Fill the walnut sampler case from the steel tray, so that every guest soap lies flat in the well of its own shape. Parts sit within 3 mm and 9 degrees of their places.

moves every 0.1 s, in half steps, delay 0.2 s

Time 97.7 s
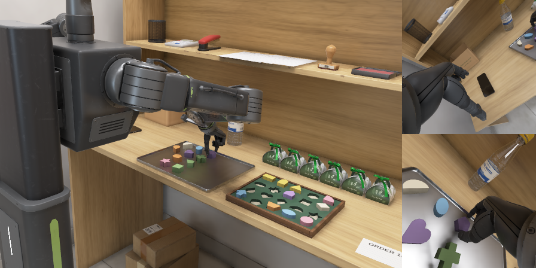C519 R517628576500600500565500576021t513516604i513562605m505536562r492534555l482533550e532561492 L402565606500600499434499425081t513510603i518411604m503410605r489410602l476412586e327552556

R501500497t500504500i500495500
Rt500501500i500499500
Rt501504499i501495499m500500499r500500499l501500499
R501496497t500504499m500500498r500500498l501500498
R501484497t500505499i500495499m500500497r500500497
R500468496l500500498
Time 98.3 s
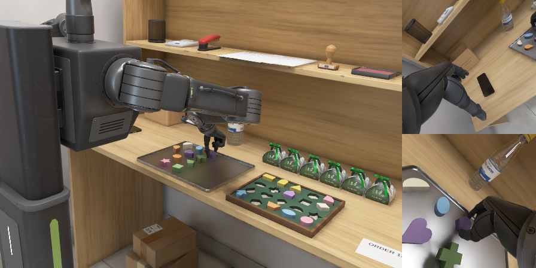C519 R517628576500600500565500576016t513519604i513559605m505536561r492534555l482533549e532561492 L402565606500600499434499425081t513510603i518411604m503410605r489410602l476412586e327552556

R504456486500496500500m500500498r500501498
R509452472500492500500m500500498l500501499
R523458439500482500500e545464442
R533468408499472503500
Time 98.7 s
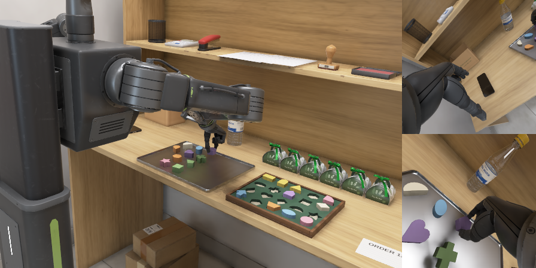C519 R517623575501600500563499577016t513519604i512558605m505537558r492534552l482533547e534559490 L402565606500600499434499425081t513510603i518411604m503410605r489410602l476412586e327552556

R544478379498462501500t500506499i501494499r500500499l500500499
R550486361499458503500t500507499i501493499m500500499r500500498
R551490351498456501500l500500498e550470336
R552492349498454501500t501507499m500501498r500501498e535464331
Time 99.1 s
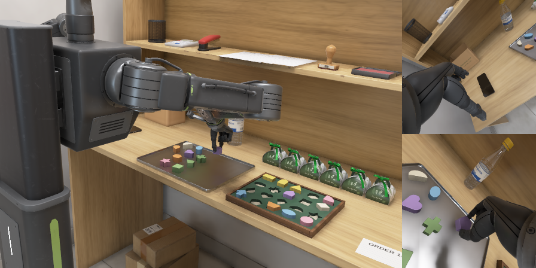C519 R523618558500600500548500588016t512519604i513558605m505537557r492534551l482534546e544553471 L402565606500600499434499425081t513510603i518411604m503410605r489410602l476412586e327552556

R552494349498454501500l500501499e519460331
R553498350499454503500e502466333
R552502349499454503500e487468335
R552504349501454502500e474468345
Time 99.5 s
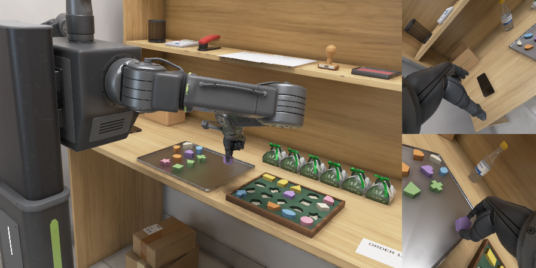C519 R532617534501600500524500597016t513519604i512558605m505537555r492535549l482534545e548548444 L402565606500600499434499425081t513510603i518411604m503410605r489410602l476412586e327552556

R553504350500454500500e462476352
R552506353501456502500
R549510359501458502500
R545512373501460502500
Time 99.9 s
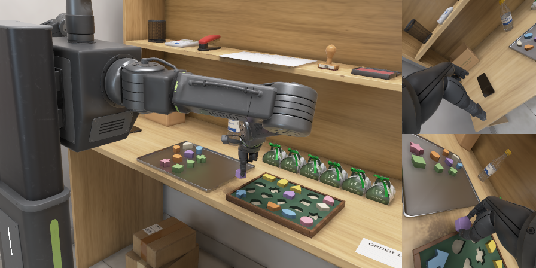C519 R540618509501600500498500600016t513519604i512558605m505537555r492535549l482535545e543544418 L402565606500600499434499425081t513510603i518411604m503410605r489410602l476412586e327552556

R534518402500468500500
R524520433500478500500
R512516464
hold
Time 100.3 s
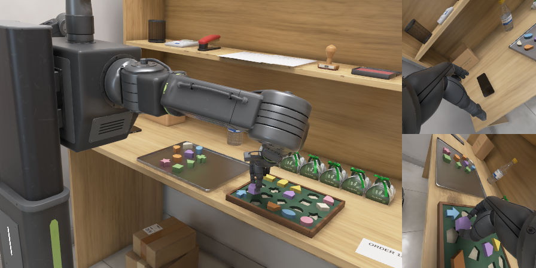C519 R546621492500600501479499598016t513519604i512558605m505537555r492535549l482535545e535545405 L402565606500600499434499425081t513510603i518411604m503410605r489410602l476412586e327552556

R501502493
R501500497498500501500
hold
hold
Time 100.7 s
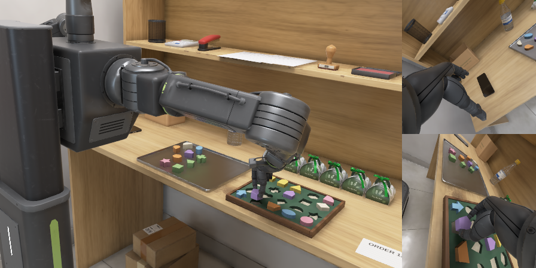C519 R547622490500600500478500597016t513519604i512558605m505537555r492535549l482535545e535545404 L402565606500600499434499425081t513510603i518411604m503410605r489410602l476412586e327552556

hold
R498504497
R498510497501498502500
R498516497
R499520498
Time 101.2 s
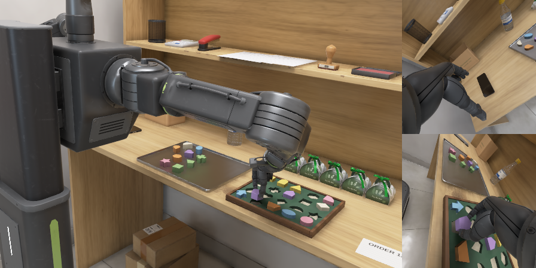C519 R547623489499600500477500597016t513519604i512558605m505537555r492535549l482535545e535545405 L402565606500600499434499425081t513510603i518411604m503410605r489410602l476412586e327552556

R499520498
R499520498
R499514498
hold
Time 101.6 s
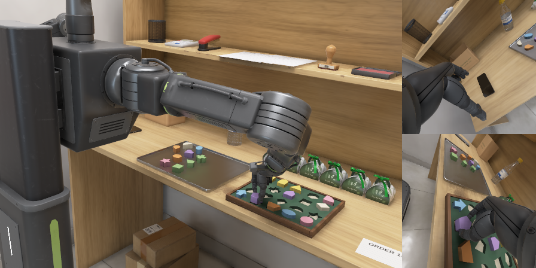C519 R547626489499600500477500597016t513519604i512558605m505537555r492535549l482535545e536545406 L402565606500600499434499425081t513510603i518411604m503410605r489410602l476412586e327552556

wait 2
R497500499t500505499i501494499
R497502499t500502500i500498500
Rt500499500i500501500
Rt500499500i500501500
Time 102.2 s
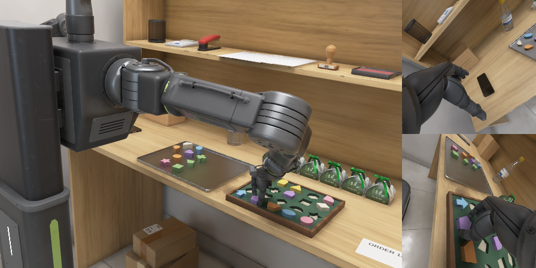C519 R547627489499600500477500597016t513519604i513558606m505537555r492535549l482535545e537545407 L402565606500600499434499425081t513510603i518411604m503410605r489410602l476412586e327552556

Rt500498500i500502500
R499496498t500498500i500502500
R499486498t500495500i500506500m500500501r500500501l500500501
R498472501501500497500t500496500m500499504r500499503
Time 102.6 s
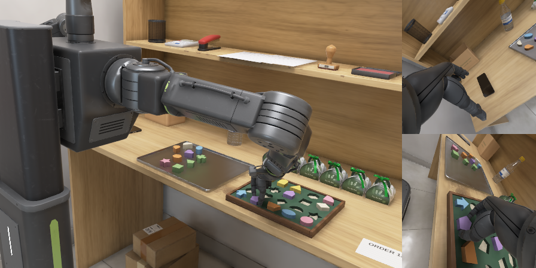C519 R547628489499600500477500597020t513517605i512561606m505537555r492535549l482535545e537545407 L402565606500600499434499425081t513510603i518411604m503410605r489410602l476412586e327552556

R494462510i500503500m500500505r500499504l500500501
R484460525m500500505r500499504l501498503
R468466557m500500503r500499503
R450474590500498500500r500500502l500499503e541488569
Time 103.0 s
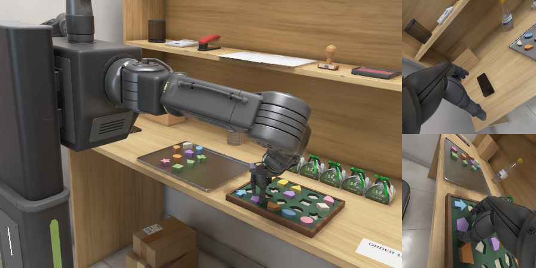C519 R547623490500600500477500597025t512513605i512566606m505537559r492534552l482534546e536545406 L402565606500600499434499425081t513510603i518411604m503410605r489410602l476412586e327552556

R433482621m500500501
R424488637500498500500r500500501l500500501
R419492645500498500500
R417494646l501500501
